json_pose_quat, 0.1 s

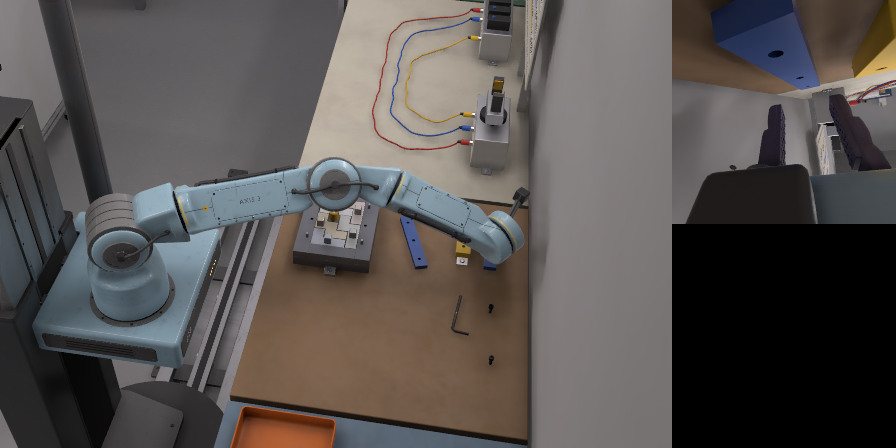R 782 275 892, 14 74 -66, -98 19 0, 39. Base. Camera 611 -1035 2163, -10 71 -70, 99 16 2
{"arm": {"position": [0.782, 0.275, 0.892], "rotation": [0.317, -0.578, 0.704, 0.263], "gripper": 0.039}, "base": [0.000, 0.000, 0.000]}

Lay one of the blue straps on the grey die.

{"arm": {"position": [0.783, 0.276, 0.890], "rotation": [0.324, -0.576, 0.704, 0.260]}}
